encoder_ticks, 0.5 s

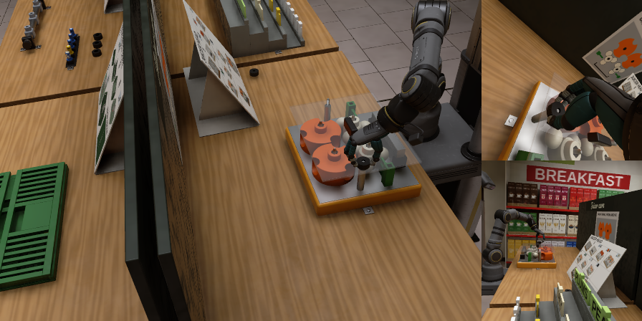R joints -37 10 23 90 -41 75 87, 372 309 141, 0 0 -100, 95 -30 0, 26, tips 13 16 104, 18 55 106, 3 55 106. Torso joints 394. Base. Camera 756 1114 949, -9 -74 -67, -98 19 -8
1626,2163,2312,3075,1576,2906,3032,26,13,16,104,18,55,106,3,55,106,394,0,0,2048

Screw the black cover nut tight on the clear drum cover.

1577,2253,2297,2962,1558,3067,3197,7,15,46,95,17,38,99,4,45,100,394,0,0,2048
